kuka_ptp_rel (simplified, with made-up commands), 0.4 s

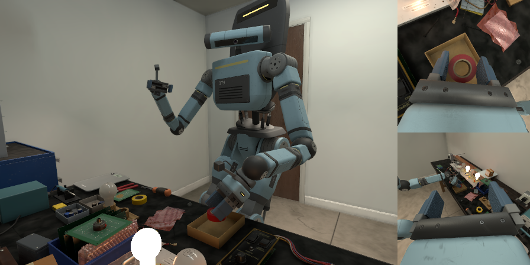R joints 31 18 -22 117 -99 58 -40, 547 -59 473, 25 97 -8, 95 -23 20, 94. L joints 9 23 7 82 50 -52 141, 645 478 69, 72 -27 -64, -34 -94 0, 57. Torso joints 435. Camera 1035 969 379, -56 -82 -13, -82 57 -3

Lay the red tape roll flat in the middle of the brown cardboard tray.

L: PTP_REL {A1 0.10, A2 -0.72, A3 -0.21, A4 -2.85, A5 0.98, A6 2.01, A7 -2.62}
L: GRIP(50.5)
